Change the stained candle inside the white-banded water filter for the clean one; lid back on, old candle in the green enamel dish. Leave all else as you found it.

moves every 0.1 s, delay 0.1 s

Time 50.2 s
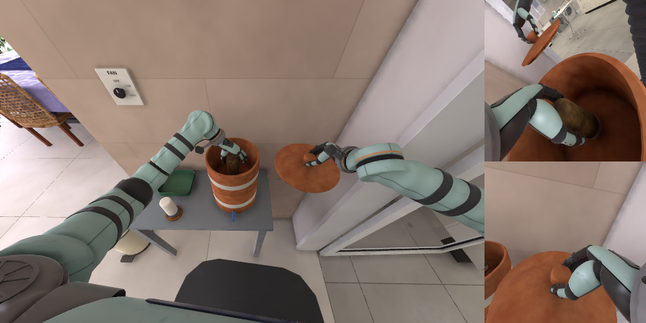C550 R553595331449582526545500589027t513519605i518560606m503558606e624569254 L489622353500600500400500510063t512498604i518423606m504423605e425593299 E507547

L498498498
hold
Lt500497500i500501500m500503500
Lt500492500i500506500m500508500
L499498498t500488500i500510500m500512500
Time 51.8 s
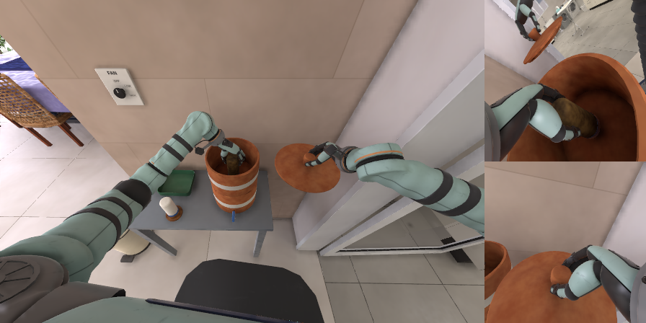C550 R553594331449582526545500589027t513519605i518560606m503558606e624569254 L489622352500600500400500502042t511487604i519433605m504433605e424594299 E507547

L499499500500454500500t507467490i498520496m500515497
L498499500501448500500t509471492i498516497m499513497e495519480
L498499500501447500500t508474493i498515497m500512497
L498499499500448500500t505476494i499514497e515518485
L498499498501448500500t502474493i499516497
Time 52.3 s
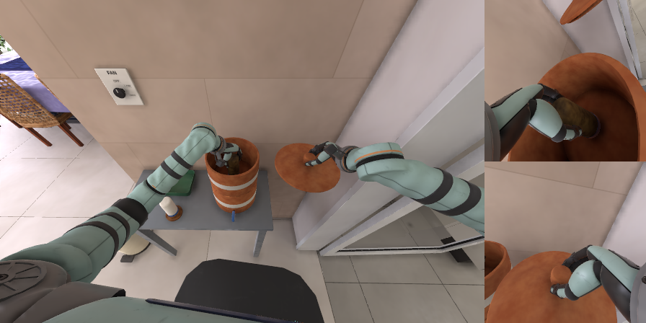C550 R553594332449582526545500589027t513519605i518560606m503558606e623569254 L489621353500600499434499425043t515487605i518432605m503433605e422602290 E507547

L498498498501447500500t502468490i499522495m500514496
L499498498500447500500t501463487i499525494m500516496e543511493
L499498498500447501500t501461485i499527493e540501502
L498498498501448501500m501516496e542495504
L497497498501448501500t501462486e554495498
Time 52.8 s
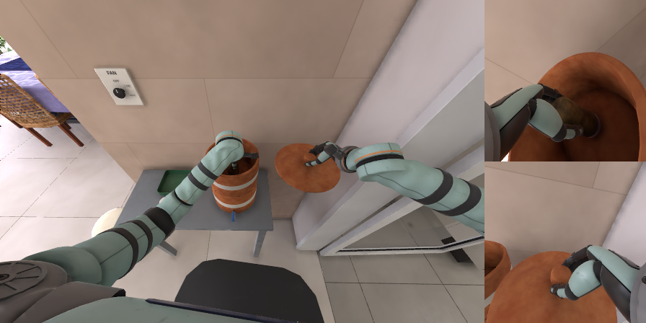C550 R553594331449582526545500589027t513519605i518560606m503558606e623569254 L489621353501600499526499404042t515487604i518432605m503433605e440609286 E507547

L498497498500451501500t501462487i498525494m501515496e555491497
L498497497500470501500t500464488i498523495m501514496
L498497497501490501500t500467490i499520496m501513497
Lt499470491i499519496m501512497
Lt498472492i499518496
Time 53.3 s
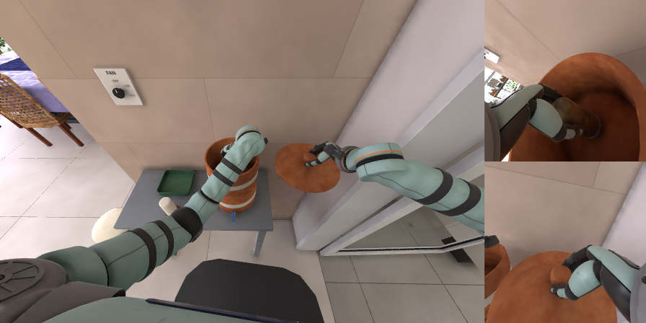C550 R552594331449582526545500589027t513519605i518560606m503558606e623569254 L489621352500600500574500433042t515487605i518433605m503433605e459606284 E507547

Lt498479495i499513498m501509498
L498497498500500501500t499493500i500505500m500503500e498497504
Lt500501500i500499500m500499500e497497505
L499498497500500500500m500499500
L499498498500504500500t500501500i500498500m500498500
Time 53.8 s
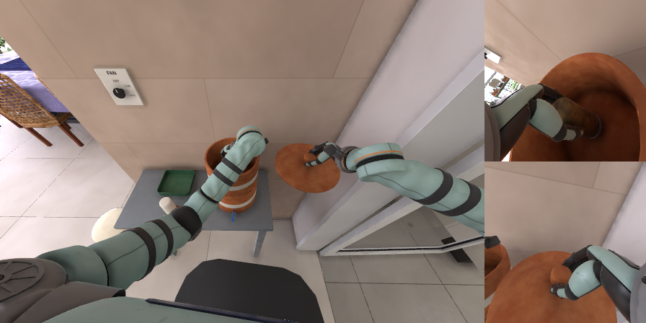C550 R553594331449582526545500589027t513519605i518560606m503558606e623569254 L489621352500600500574501433046t516490605i519431606m503432606e459606285 E507547

L498497499500523499500t500502500i500498500m500498500e464499513
L498498499500543499500t499506500i500495500m500495500
L498500498499552500500t498508500i500493500m500492500
R498496499500500500500 L498499498499554500500t498505500i499496500m500495500
L498498498499555499500i499500500m500499500
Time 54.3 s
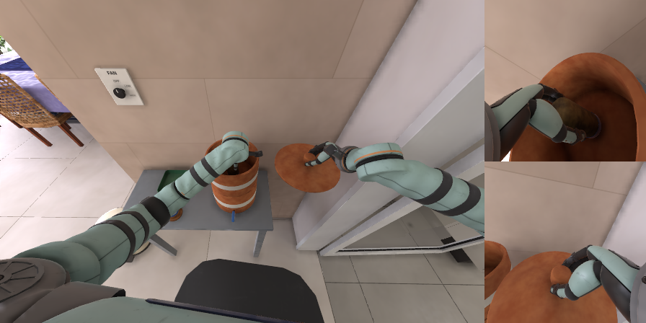C550 R553594332449582525545500589027t513519605i518560606m503558606e624569254 L489621352499600500510501400060t514496605i518424606m503424606e430602293 E507547

L499498498499555499500t499500500
L499497498499555498500t499499500
L499497499499555498500e474482504
L498497499499554498500
L498497500500554498500
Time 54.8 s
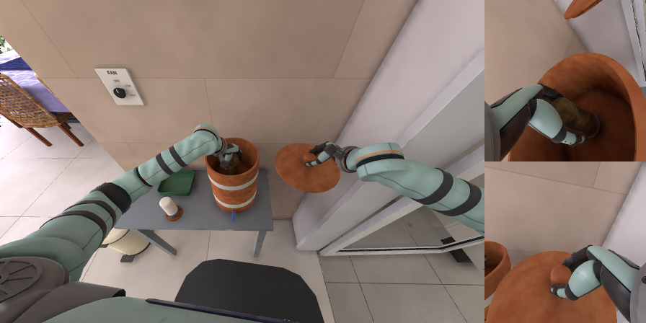C550 R553594332449582525545500589027t513519605i518560606m503558606e624569254 L489621352498600500426498432058t513496605i518425606m503425606e413592296 E507547

L499497500500554498500e512487514
L500497500500554499500
L500498499499555499500
L500498499499551499500t500499500i500502500m500503500
L500496499500532499500t500493500i500507500m500508500
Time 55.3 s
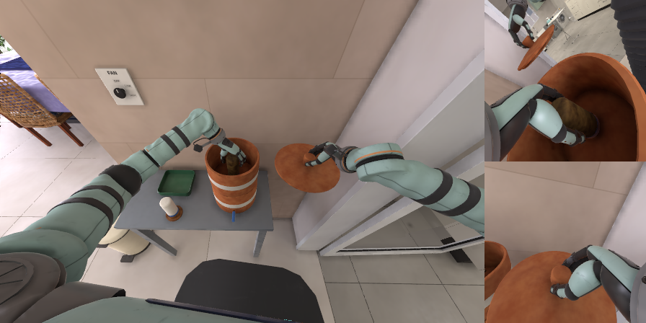C550 R553595331449582525545500589027t513519605i518560606m503558606e624569254 L489622352500600500406500535058t513496605i518426606m503426606e424582306 E507547

Lt500489500i500511500m500512500
L499498498500502500500t500490500i500511500m500506500
L498498498500497500500t500502500i500501500m500506500
L498498498500477501500t501485498i500509499m500506498
L498499498500457501500t503468492i500519495m501511496e470517483
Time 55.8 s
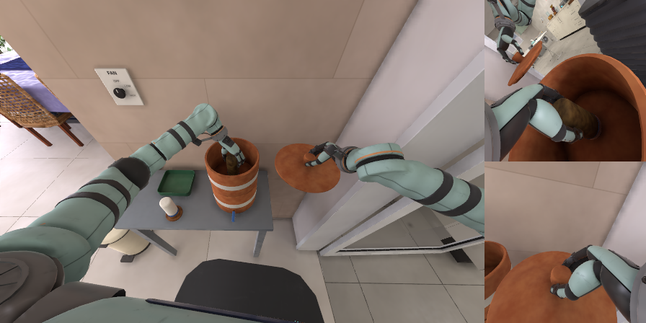C550 R553595331449582525545500589027t513519605i518560606m503558606e623569254 L489621352499600499405500531045t512491605i518433606m503434606e423582306 E507547

L498499498501448500500t505456483i499528491m501515494
L498498498501446499500t505458484
L498498498501445499500t506457483i499529491m500519495e483511484
L499498498501446499500
R500496498 L499498498501446499500t505460485i498529491m501519495
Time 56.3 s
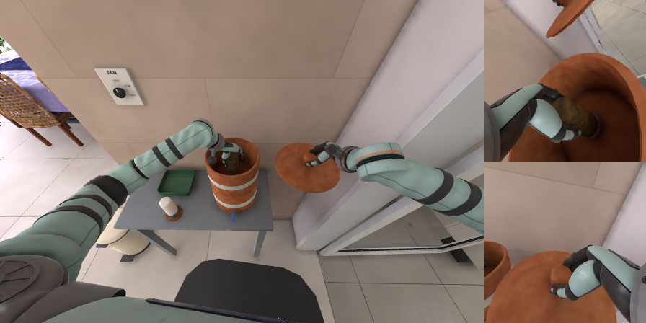C550 R553594331449582525545500589027t513519605i518560606m503558606e624569254 L489621352499600499417499445041t512487604i520434605m503433605e412588298 E507547

L499498498501446500500t505465488i497525493m501516495e518517497
L499498498501445500500t504471492i497521495m501514496
L499498498501445500500t503476494i499518496m501512497
L499498498501445500500t502478495i499516497m501511497
L499497498501445500500t501480496i499515498
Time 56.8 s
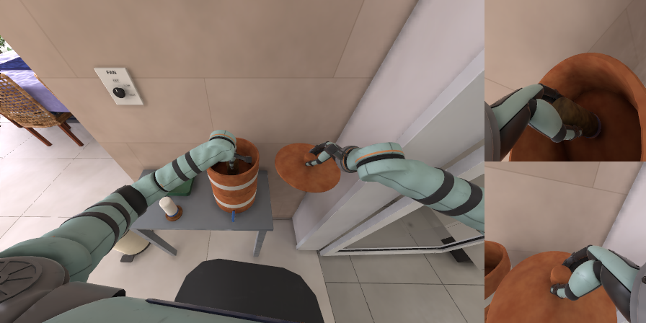C550 R553594331449582525545500589027t513519605i518560606m503558606e624569254 L489621352500600499503499400042t514488605i518433605m503434606e422597296 E507547

L499497498501445500500t501477495i499517497
L499497498501449501500t501480496i499514498m500509498
L500498496500469502500t501492499i500504499m500503499
L500498496500489502500t501500500i500498500m500499500
Lt500501500i500499500m500499500
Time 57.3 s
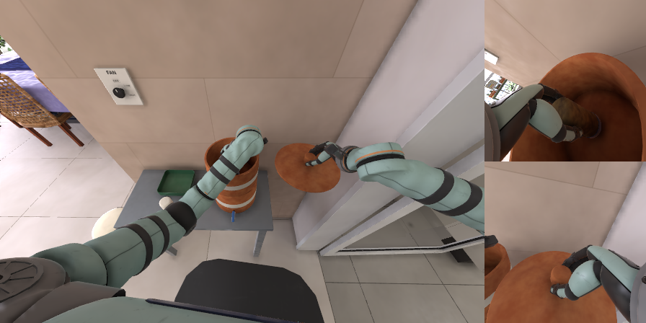C550 R553594331449582525545500589027t513519605i518560606m503558606e623569254 L488621352500600499573499432044t514489604i519432605m503433606e455605287 E507547

L498497498501503500500t500502500i500499500m500499500
L499497499501522500500t500502500i500498500m500498500
L499498499500543500500t500507500i500495500m500495500e433488522
L498499498499552500500i499493500m500491500
L497499498499554499500t499504500i499495500m500494500
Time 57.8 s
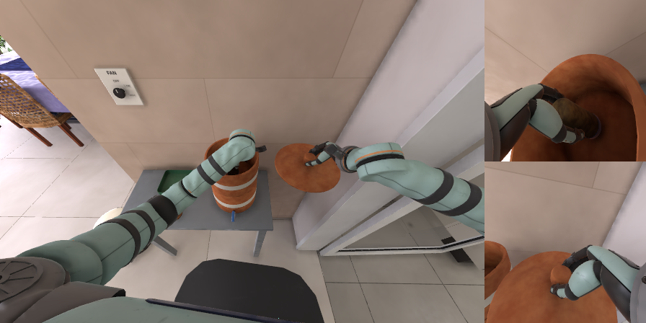C550 R553594331449582526545500589027t513519605i518560606m503558606e623569254 L489621353499600501539501408053t514494605i519428605m503429606e442603292 E507547

L498498498499555498500i499499500m500498500
L499498498499555499500t499499500
L499497499499555499500
L499497499499555498500i500501500
L498497499500554498500
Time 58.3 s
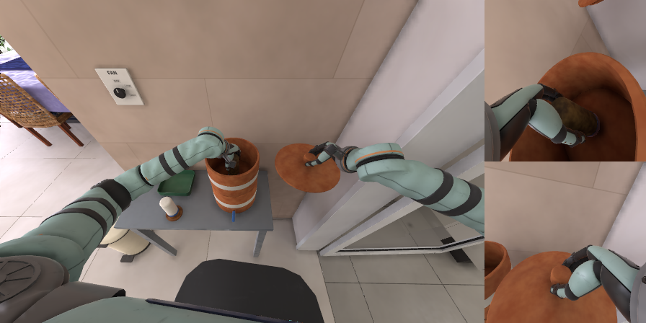C550 R553594331449582525545500589027t513519605i518560606m503558606e624569254 L489621352498600499441498419058t513496605i518425605m503425606e414591297 E507547

L498497500500554498500
L499497500499554498500e513490513
L499497500499554499500
L500497499500554499500
L501497499500551499500t500497500i500502500m500503500
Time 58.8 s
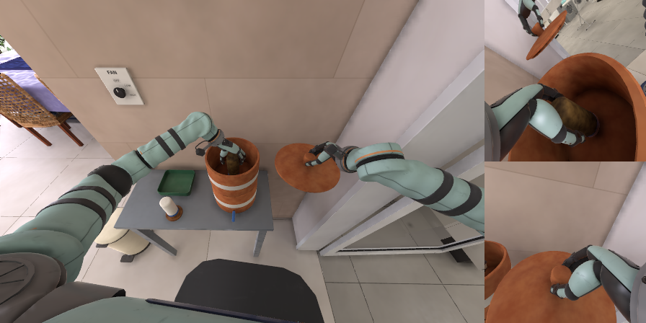C550 R553594331449582525545500589027t513519605i518560606m503558606e624569254 L489621352499600500400499508058t513496605i518426605m503425606e415583302 E507547

L501497499499532499500t500492500i500508500m500508500
L500497498499512499500t500488500i500512500m500512500
L499498498500502500500t500496500i500502500m500501499
L498498498501496500500t501483498i500509499m500504499
L498498498500477500500t502466491i499519496m500508497
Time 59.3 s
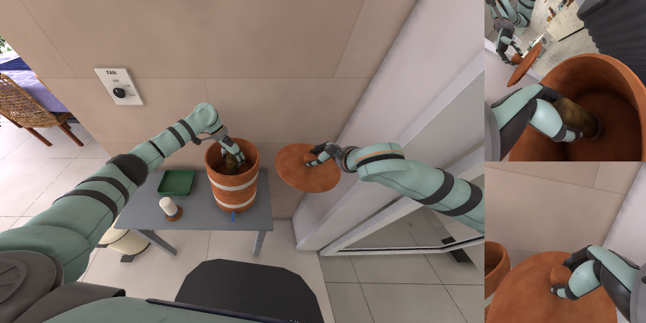C550 R553594331449582525545500589027t513519605i518560606m503558606e624569254 L489621352500600500410500544046t513490605i518432606m503432605e425579308 E507547

Rt503522493i499486495 L499498498500457501500t504458484i499527492m500513496
L499498498500448500500t505460485e468513481
L499498498501446499500t506457483i499531491m501517496
L500498498501446500500e482508487
L500498498501446500500t505459484i498530491m501517496
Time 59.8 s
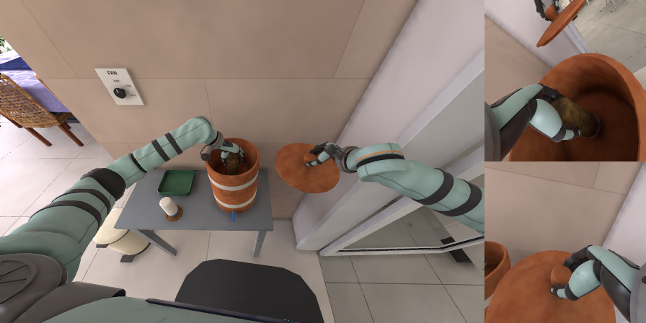C550 R553594331449582526545500589027t513518605i517560605m503557606e624569254 L489621352499600500407499463041t512486605i520433605m503433605e411584301 E507547

L499498498500446499500t506463487i497525493m500515496
L499498498501446499500t506468490i497522495m500513497e517515498
L499498499501446500500t506472493i497519496m500511498
L499498499500446501500t504475494i498517497m501510498
L499498498500445501500t503477494i498517497
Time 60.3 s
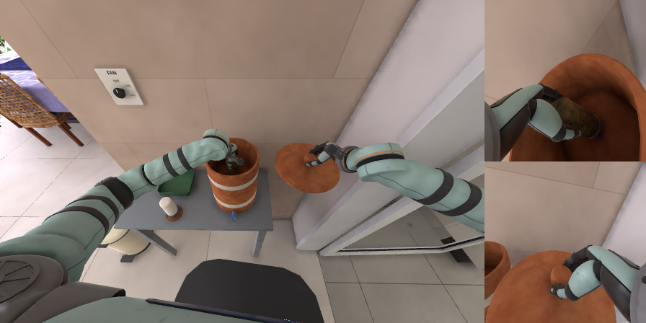C550 R553594331449582525545500589027t513518605i517560605m503557605e624569254 L489621352501600499483499402042t514487605i518433605m503433605e415590298 E507547

L499498498501445501500t501477495m501509498
L499497499501445501500t501473493i499520496m500510498
L499497499501450501500t502466489i499524494m500512497e579523476
L499498497500469502500t503462487i499525493m500512497
Li499524494m501512497
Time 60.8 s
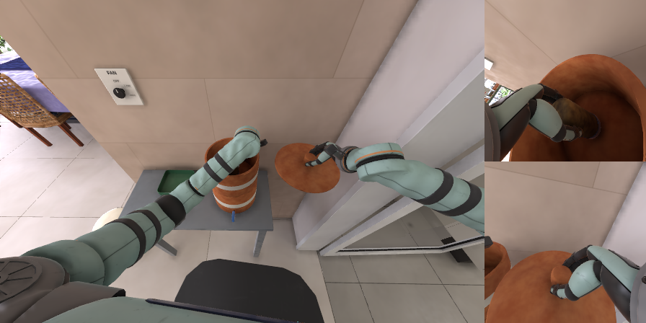C550 R553594331449582525545500589027t513518605i517560605m503557605e623569254 L489621353502600500571499430042t513488605i518434605m503434605e448603292 E507547

Lt503464488
hold
Lt501473493i498518496m501509498
Lt500491499i499506499m500503499
L499498498500499500500t499500500i500499500m499500500
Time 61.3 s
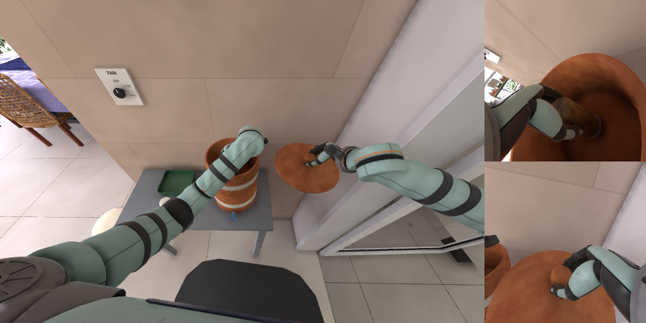C550 R553595331449582525545500589027t513518605i517560605m503557605e623569254 L489621352500600500574500432042t514488605i519433605m503434605e453604289 E507547

Lt500501500i500499500m500499500
L499498498500504500500t500502500i500499500m500499500
L499497499500523500500t500502500i500499500m500498500
L499498498500543500500t500506500i500495500m500495500e437486521
L497499498500552500500t499508500i499493500m500491500
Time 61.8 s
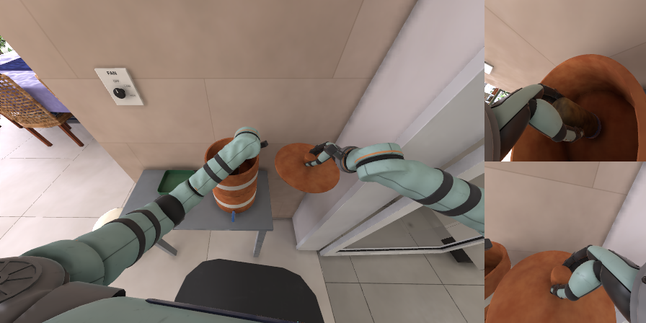C550 R553594331449582525545500589027t513518605i517560605m503557605e623569254 L489621353500600501549501413050t514492605i519429606m503430605e439601294 E507547

L497499498499554500500t499505500i499495500m500494500
L498498498499555499500i499499500m500499500
L499498498499555499500t499499500i500502500
L499497498499555499500
L499498499499555499500
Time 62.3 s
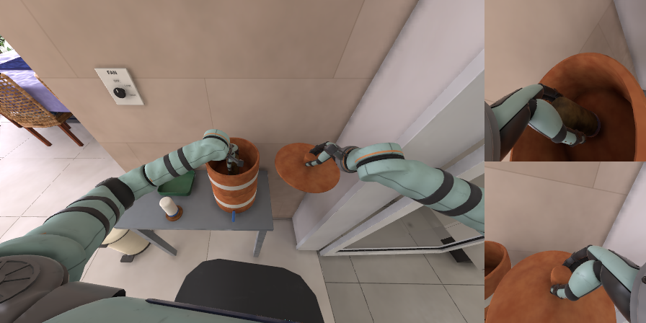C550 R553594331449582525545500589027t513518605i517560605m503557605e624569254 L489621352498600500460499409059t513496605i518425606m503425606e416591298 E507547

Rt502523493i500487497 L498498500499554498500
L498497500499554498500e500489507
L499497500500554498500
L500497500500554498500
L500497500499554499500
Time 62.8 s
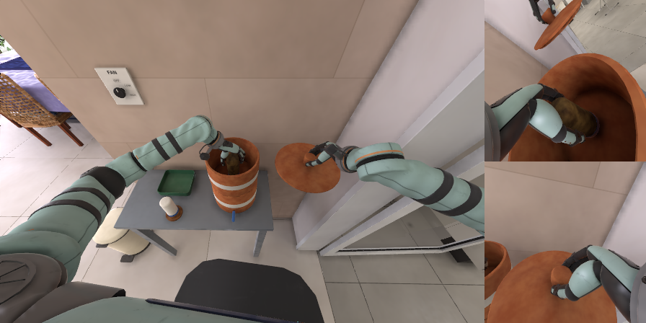C550 R553594331449582525545500589027t512519605i517560605m503557606e624569254 L489621352499600500400499497057t513496605i518426606m503426606e414582303 E507547

L500497498499551499500t500499500i500502500m501503500
L500497498500533499500t500493500i500507500m501508500
Lt500490500i500511500m500512500
Lt500490500i500510500m500505500
L498498498500497500500t500503500i499500500m500503500
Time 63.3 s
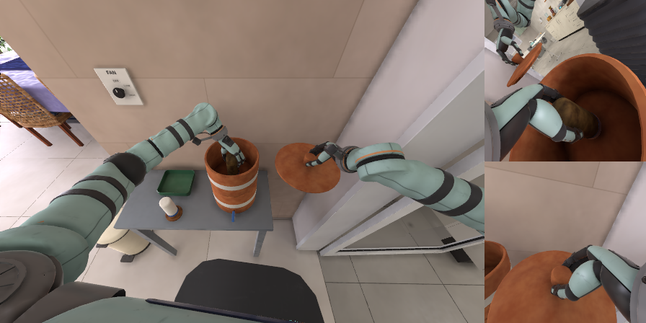C550 R553594331449582525545500589027t512519605i517560605m503557606e623569254 L489621352500600500411500545045t513491605i518433606m503433606e424578308 E507547

L498498498500478501500t501485498i499509498m500506498
L499498498500457501500t503469492i499520495m500512496
L498498499500447500500t505456484i499529491m500516495e467513481
Rt504523493 L498498498501446499500
L498498498501446499500t505457483i499530490m501518495
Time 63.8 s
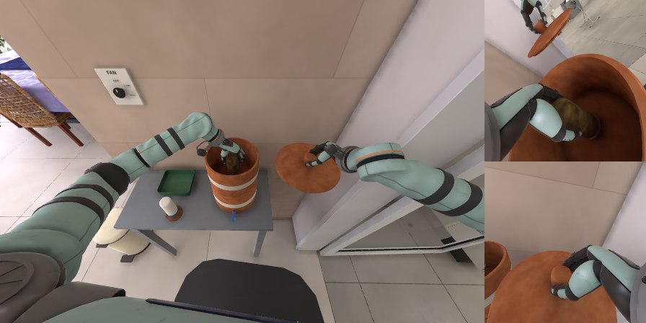C550 R553594331449582525545500589027t512519605i517560605m503557606e624569254 L489621352499600499402498483042t513488605i517434605m503434605e414581303 E507547

L498498498501446499500t504458483e492507491
L498498498501445499500t504462486i500528492m502517495
L498498498501445500500t502467489i500525494m501515496
L498498498501445500500t502472492i500522495m501513497
L498498498501445500500t501475494i499519496m501512497
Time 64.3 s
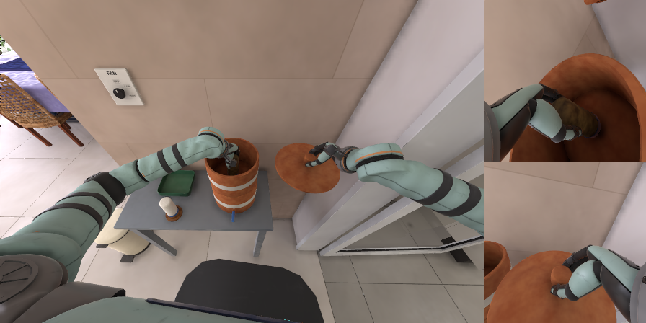C550 R553595331449582525545500589027t512519605i517560605m503557606e623569254 L489621352500600499473499404042t513488604i518433605m503434606e415588299 E507547

L498498498501446500500t501478495i499518496
L499497497500446500500t500479496i499517497m500511498
L499497497500445501500
L499496498501449501500t500482497i499514498m500509498e578527477
L499497496501468501500t500493499i499504499m501502499e557519478
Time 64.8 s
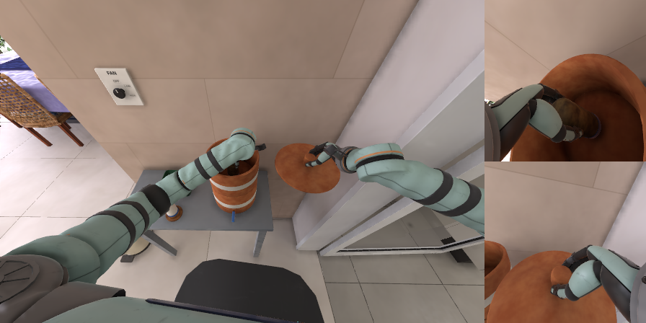C550 R553595331449582525545500589027t512519605i517560605m503557606e624569254 L489621353501600499560499420043t513490605i519435605m503435606e438598297 E507547

L499498495t502499500i500498500m501498500e525506490
Lt501501500i500498500m500498500
Rt505523493m500490496 L498498497500503501500t500502500i500499500m500499500
L499497499500522500500t500502500i500498500m500498500e465491515
L499498499500543500500t500506500i500495500m500495500
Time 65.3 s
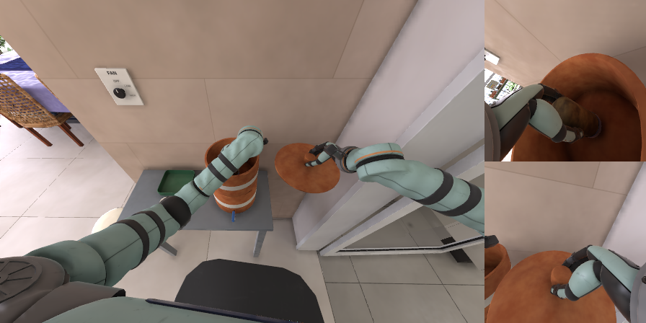C550 R553594331449582526545500589027t513519605i517560605m503557605e623569254 L489621352500600500570500428048t513491605i519430605m504431606e451603291 E507547

L498499498500553500500t500507500i499493500m500492500
L497499498499554499500t500504500i499495500m500495500
L498498498499554499500i499499500m500499500
L499497498499555499500m500501499
L499497498499555499500t499499500i500502500
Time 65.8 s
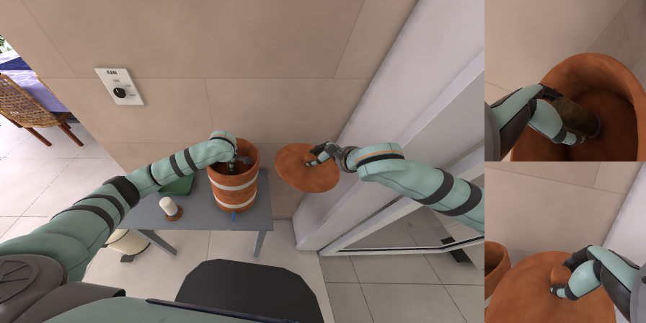C550 R553594331449582525545500589027t514519605i517560605m502557605e624569254 L489621352499600500479500402059t513496605i518425606m504425606e419591299 E507547

Rt502523493 L499497499500555498500
L498498500500554498500
L498498501499554498500
L499497500499554499500e514493511
L499496500500554499500
